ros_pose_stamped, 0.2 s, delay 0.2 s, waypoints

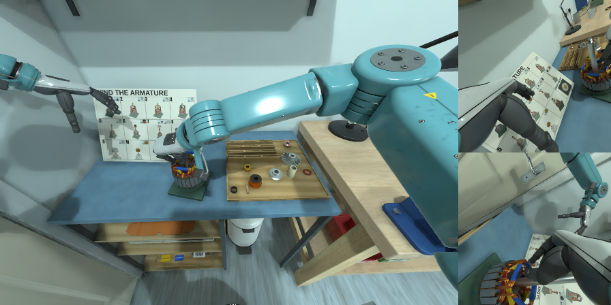R 523 69 982, 39 0 -92, 33 93 14, 4, tips 15 33 124, 15 61 126, 6 43 74. L 666 290 1066, -5 -14 -99, -68 73 -7, 96, tips 15 12 123, 21 -106 124, 4 -106 125. Base. Head -12 42. Camera 177 -17 1303, 73 -15 -67, -21 -98 0
right_pose: {position: {x: 0.5227, y: 0.0691, z: 0.9823}, orientation: {x: 0.178, y: 0.963, z: 0.036, w: 0.198}}
right_gripper: {position: 0.0044}
right_thumb: {thumb_x: 0.0148, thumb_y: 0.0329, thumb_z: 0.1241}
right_index: {index_x: 0.0154, index_y: 0.0613, index_z: 0.1259}
right_middle: {middle_x: 0.0062, middle_y: 0.0434, middle_z: 0.0739}
left_pose: {position: {x: 0.6664, y: 0.2899, z: 1.0662}, orientation: {x: 0.364, y: -0.928, z: 0.057, w: 0.051}}
left_gripper: {position: 0.0960}
left_thumb: {thumb_x: 0.0152, thumb_y: 0.0120, thumb_z: 0.1231}
left_index: {index_x: 0.0212, index_y: -0.1057, index_z: 0.1242}
left_middle: {middle_x: 0.0041, middle_y: -0.1062, middle_z: 0.1253}
base: {forward: 0.0000, left: 0.0000, turn_left: 0.000}
head: {pan: -0.209, tilt: 0.734}

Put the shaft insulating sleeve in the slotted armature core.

right_pose: {position: {x: 0.5059, y: -0.0243, z: 0.9729}, orientation: {x: 0.258, y: 0.959, z: 0.026, w: 0.117}}
right_gripper: {position: 0.0200}
right_thumb: {thumb_x: 0.0148, thumb_y: 0.0226, thumb_z: 0.1241}
right_index: {index_x: 0.0150, index_y: 0.0716, index_z: 0.1249}
right_middle: {middle_x: 0.0058, middle_y: 0.0436, middle_z: 0.0732}
left_pose: {position: {x: 0.6662, y: 0.2896, z: 1.0675}, orientation: {x: 0.364, y: -0.928, z: 0.057, w: 0.051}}
base: {forward: 0.0000, left: -0.0001, turn_left: 0.000}
